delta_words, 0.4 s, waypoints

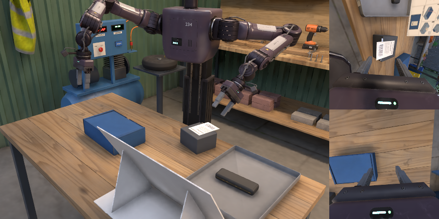R -378 444 1265, -10 99 -9, -67 0 75, 66. L 247 519 1155, -60 70 -38, -60 -71 -37, 70. Base. Camera 666, 0 41 91, 100 -1 0

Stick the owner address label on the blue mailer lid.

R right 2 up 1 near 3 tipaway 0 L right 2 down 1 near 2 tipaway 0 B502502499
